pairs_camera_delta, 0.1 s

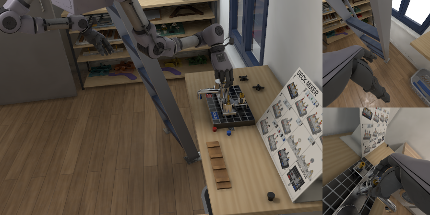R 288 -113 1419, 10 83 55, 22 52 -82, 40, tips 15 19 124, 23 74 125, 5 75 125, -11 40 66, -27 38 59. L -282 -286 1639, 47 87 13, -23 26 -94, 96, tips 15 12 123, 26 -105 124, 5 -106 125, -16 -106 122, -40 -102 103. Base. Camera 867, -10 -83 -56

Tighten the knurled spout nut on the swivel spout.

R: position x=-1 y=+1 z=+1 rotation rx=-1.0 ry=-8.2 rz=-5.5 grip=-15 thumb thumb_x=+0 thumb_y=+9 thumb_z=+0 index index_x=+0 index_y=-6 index_z=+0 middle middle_x=+0 middle_y=-9 middle_z=+0 ring ring_x=+0 ring_y=+0 ring_z=+0 little little_x=+0 little_y=+0 little_z=-1 | L: position x=+0 y=+0 z=+0 | base forward=+0 left=+0 turn_left=+0.0
